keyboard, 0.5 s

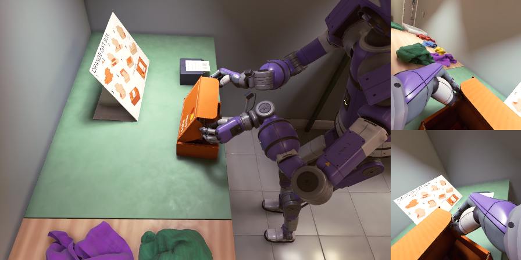R 100 805 903, -81 52 -27, -34 -4 94, 0, tips 17 40 124, 21 54 126, 5 52 125, -12 44 119. L 79 806 678, -75 52 41, 49 3 87, 0, tips 17 -39 124, 21 -54 127, 3 -50 125, -12 -45 119. Base. Camera 1773, 5 77 64, 100 -6 0

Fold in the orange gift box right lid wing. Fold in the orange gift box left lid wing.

R> d23 f34 w6 i2 j16 L> d21 f35 s10 i1 j16 thumb 0 28 15 index 2 -21 10 middle -1 -7 3
